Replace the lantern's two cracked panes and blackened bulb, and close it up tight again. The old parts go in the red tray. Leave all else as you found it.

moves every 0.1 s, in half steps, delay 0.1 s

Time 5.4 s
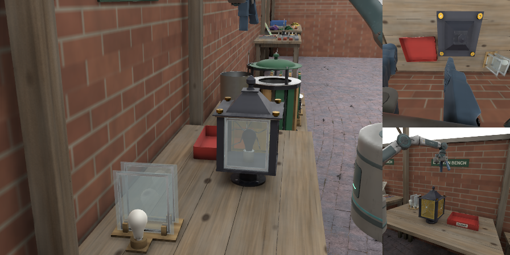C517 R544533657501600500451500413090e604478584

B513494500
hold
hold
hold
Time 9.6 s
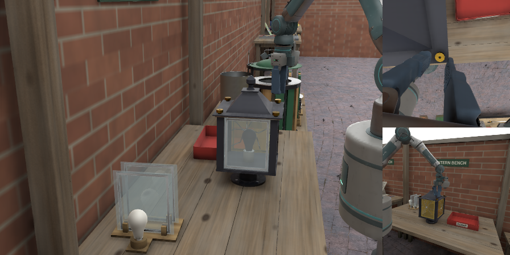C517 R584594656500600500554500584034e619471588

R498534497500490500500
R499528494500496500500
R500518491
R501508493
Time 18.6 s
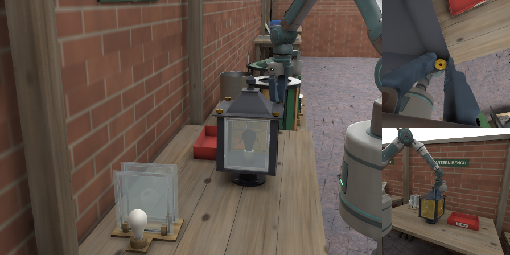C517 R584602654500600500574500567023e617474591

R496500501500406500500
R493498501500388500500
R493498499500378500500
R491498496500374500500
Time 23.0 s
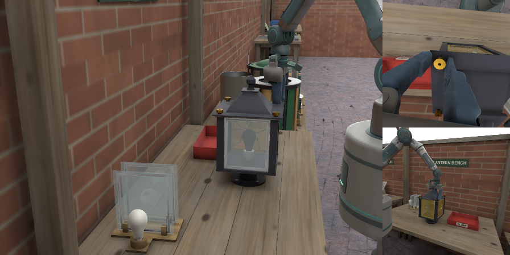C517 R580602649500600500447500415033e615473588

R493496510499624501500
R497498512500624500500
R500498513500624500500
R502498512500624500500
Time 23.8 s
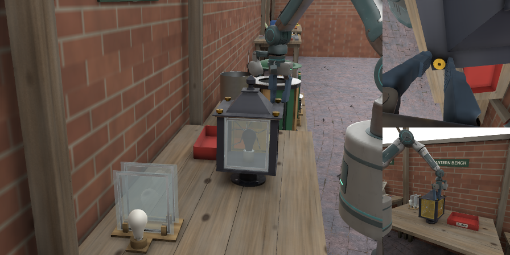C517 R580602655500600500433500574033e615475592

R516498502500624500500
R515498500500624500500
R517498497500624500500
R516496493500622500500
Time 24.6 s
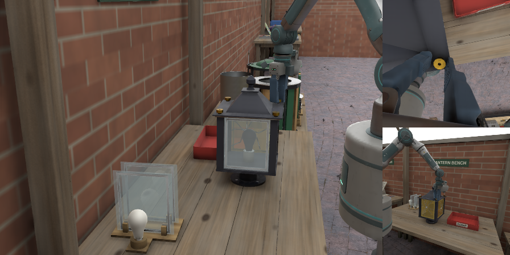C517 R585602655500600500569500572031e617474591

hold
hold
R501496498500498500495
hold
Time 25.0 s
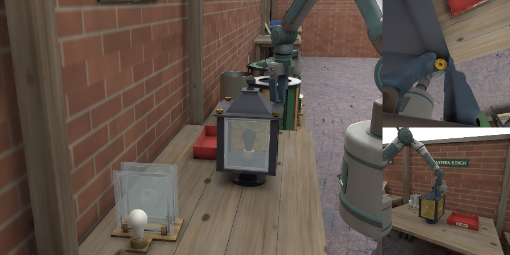C517 R584602654500600500575500566024e617474591

hold
R497498500502472501500
R496498502502440501500
R492498503500406500500
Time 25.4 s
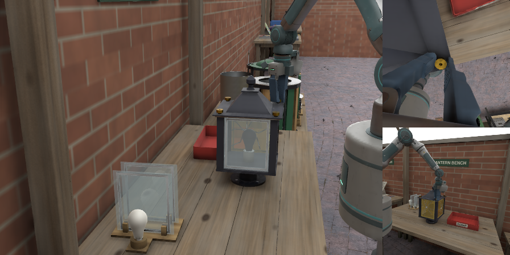C517 R584602654500600500566500575024e617474591

R490498503500388500500
R488498499500378500500
R489498497502376499500
R490498495502376500500
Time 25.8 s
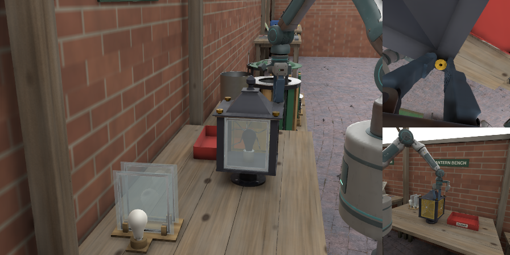C517 R582602655501600500483500599023e615475592

R491498492500376500500
R491498490500376500500
R493498488500374500500
R496498487500374500500
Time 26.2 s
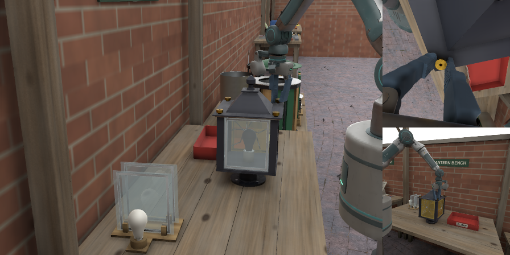C517 R580602654501600500414500551023e614475591

R497498488500376500500
R499498485500376500500
R503498486500376500500
R506498487500376500500
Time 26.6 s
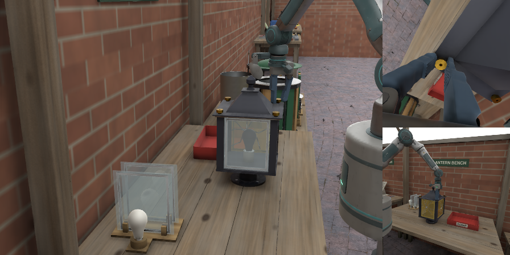C517 R579602652500600500403500477023e614474590

R508498488501376498500
R509498489501374498500
R511498491501374499500
R513498494502376499500
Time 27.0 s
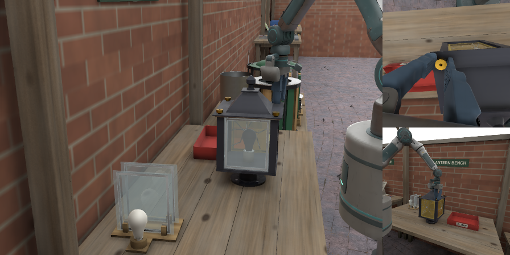C517 R581602650500600500465500406023e615473588

R514498497502376499500
R512498500502376498500
R512498501502374498500
R512498503502374499500
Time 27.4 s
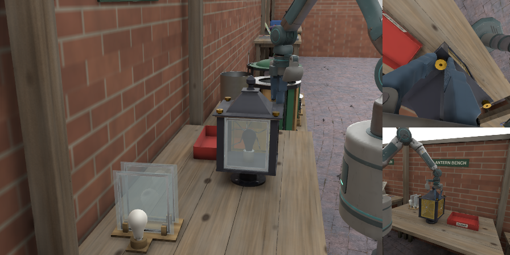C517 R583602650500600499539500408023e616472588

R510496506503374499500
R507496507503376500500
R506496508502380499500
R503496507502396499500
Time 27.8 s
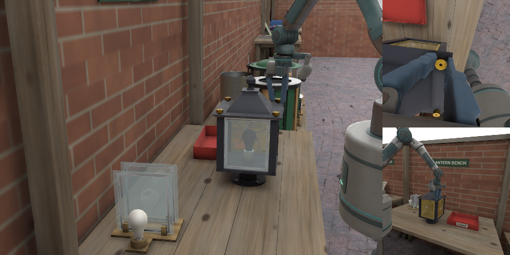C517 R585602652500600499598500481023e617473590

R501498506502416500510
R502498502502452500500
R502498500502482500500
hold
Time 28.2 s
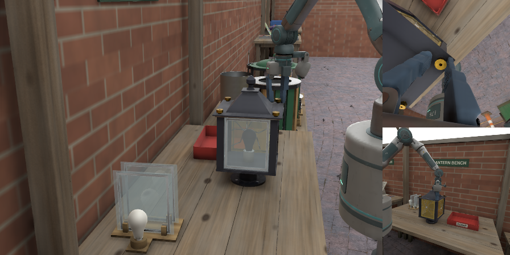C517 R585602653500600499598500520033e617473590

R501498496502504500500
R503498495502528500500
R506496491500560500500
R506496487500592500500
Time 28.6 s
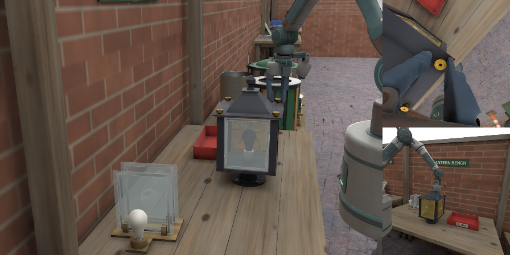C517 R585602652500600500600500501033e617473590

R500496484500612502500
R495498483500622502500
R491498484498624501500
R489498488498624501500
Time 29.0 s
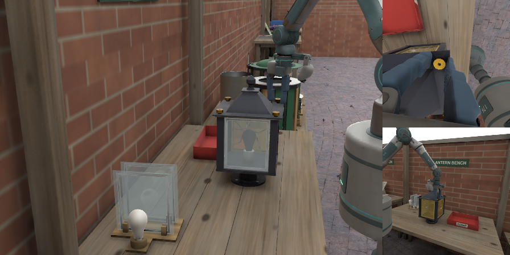C517 R585602650500600500576500435033e617472588

R487496490499624501500
R485496494500626500500
R484496497500626500500
R486498501500624502500
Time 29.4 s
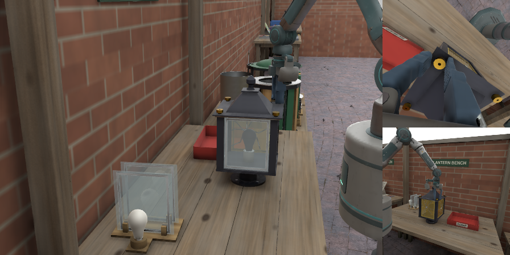C517 R582602649500600500499500400033e616472588

R488498503498624502500
R489498506499624503500
R491498508498624501500
R493496510500624500500
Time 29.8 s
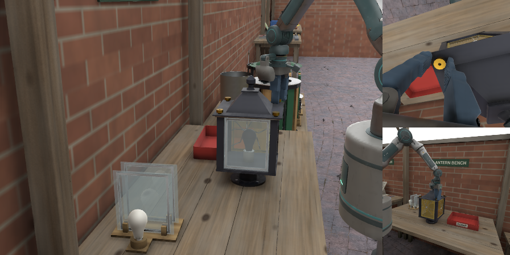C517 R579602651500600500417500445033e614474589

R497496512500626500500
R499496513500626500500
R504498513500624502500
R507498511500624502500
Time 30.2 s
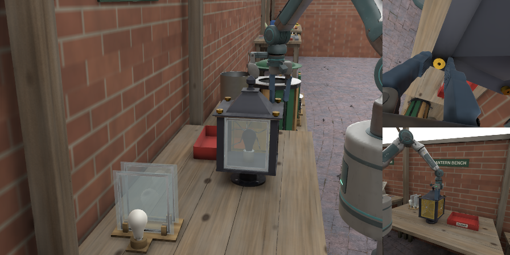C517 R579602653500600499404501529033e614475591

R510496512500624500500
R512496509500624500500
R514498506500624500500
R516498502500624500500
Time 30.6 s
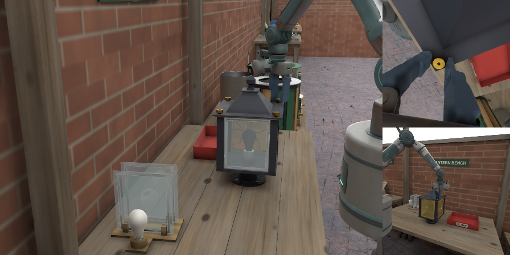C517 R581602656500600499460501592033e615476592

R516498498500624500500
R517496495500624500500
R516496492500622500500
R512496491500606500500
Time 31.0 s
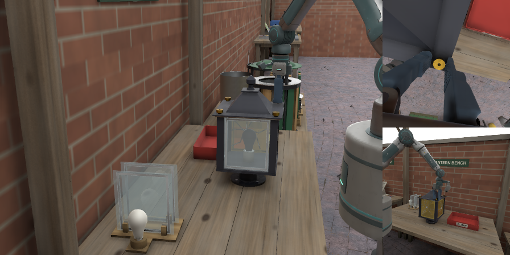C517 R584602656500600499544501590033e617475592

R507498487500582500487
R503498490500548500500
hold
R500496497
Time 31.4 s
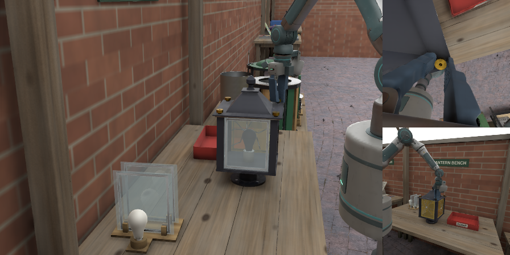C517 R584602654500600500575500566024e617474591

hold
R500496497500500500495
hold
hold
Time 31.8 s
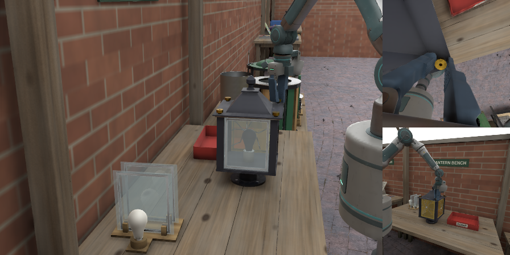C517 R584602654500600500575500566023e617474591

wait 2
R499496502500470500500
R496496502500438500500
R493496501500406500500
R491496502501390502500
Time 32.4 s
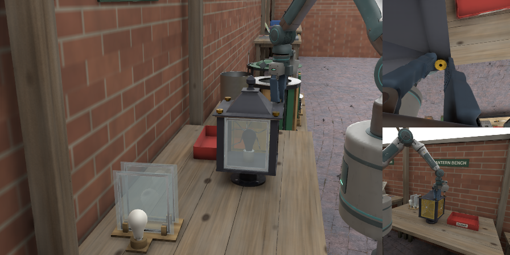C517 R583602655501600500546500589023e616475591

R491496500501378502500
R489496499500376500500
R490496495500376500500
R491496492502376500500
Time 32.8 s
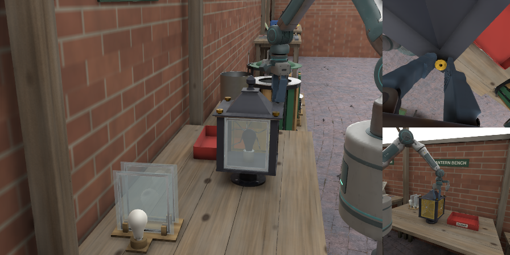C517 R581602655501600500463501593023e615475591

R493496491502374501500
R493496488500374500500
R496496487500376500500
R497496488500376500500
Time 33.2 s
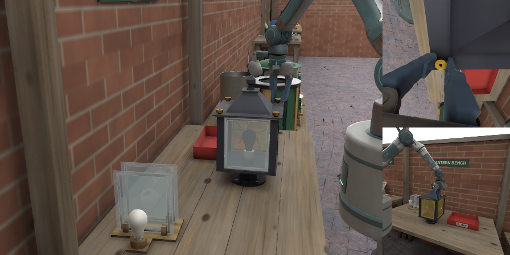C517 R579602653500600500405500531023e614474590

R500496487500376500500
R503496488500376500500
R505496489500376498500
R508496490501374498500
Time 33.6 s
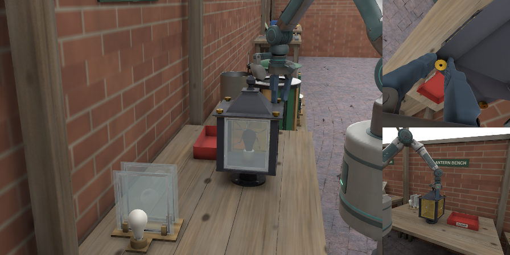C517 R580602651500600500415500447023e615474589

R510496492501374498500
R510496493501376499500
R511496495502376499500
R512496498502374499500
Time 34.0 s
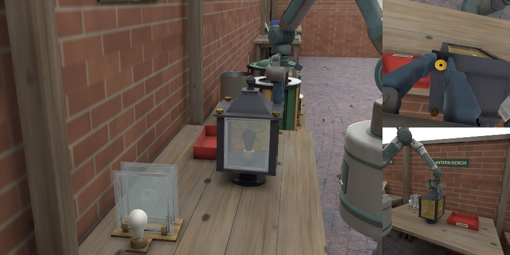C517 R582602650500600500486500401023e616473588

R512496500502374500500
R512496503502376500500
R511496505502376499500
R510496508503376499500
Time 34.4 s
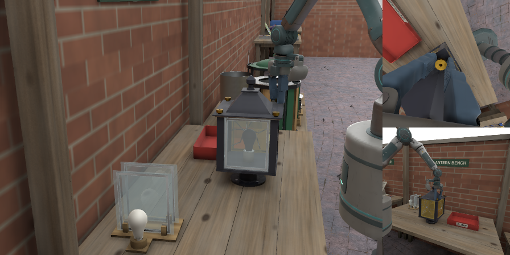C517 R584602650500600499558500419022e617472589

R506496508503374500500
R504496509503378500500
R503496507503394501500
R501496506502418500510
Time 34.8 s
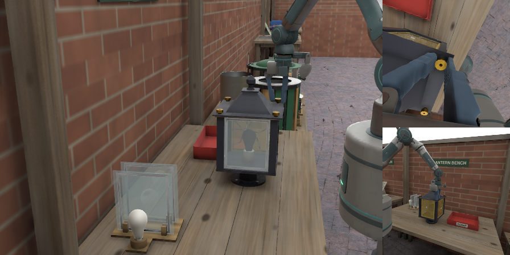C517 R585602652500600499600500499023e617473590

R502496502502452500500
hold
hold
R501498496502506500500
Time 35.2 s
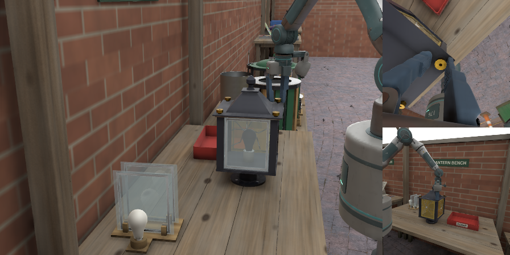C517 R585602653500600499598500520033e617473590

R503498495500530500500
R506496491500560500500
R506496487500592502500
R500496484500612502500
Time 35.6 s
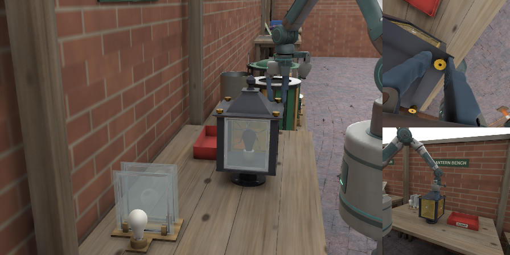C517 R585602652500600500600500493033e617473590

R495498483500622500500
R491498484500624500500
R489498488498624501500
R487496491499624501500
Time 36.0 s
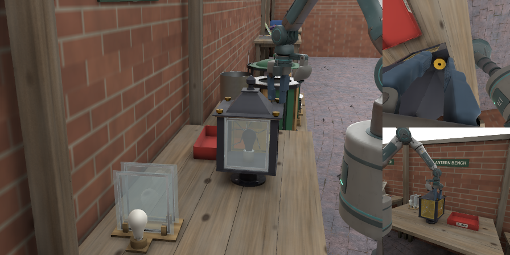C517 R584602650500600501561500420033e617472588

R485498494499624502500
R485498495500624500500
R486498501500626502500
R488496503498626502500
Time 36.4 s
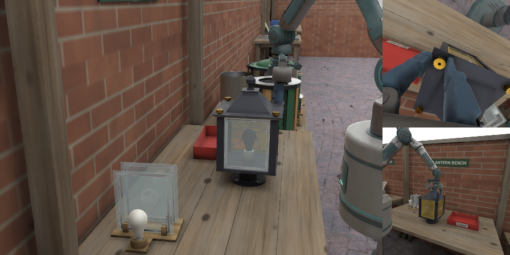C517 R581602649500600500478500402033e616472588

R489496506499624503500
R491496508500624500500
R493498510500624500500
R497498512499624502500
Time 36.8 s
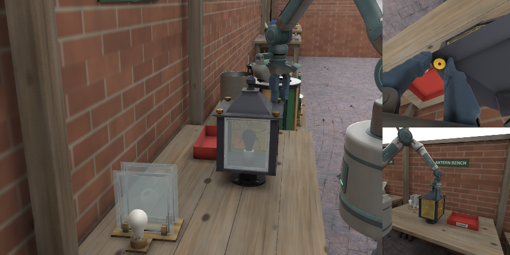C517 R579602651501600500407501464033e614474589

R501498513499624502500
R504496515500624500500
R507496512500624500500
R509496510500626500500
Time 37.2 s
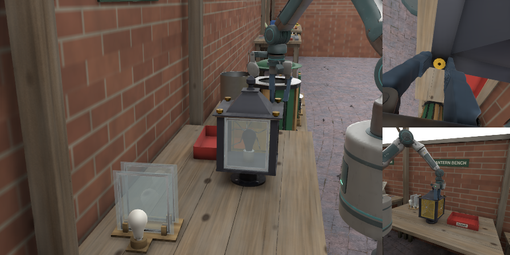C517 R579602654501600499412501548033e614475591

R511498508501626502500
R514498506501624501500
R516498502500624500500
R518496499500624500500
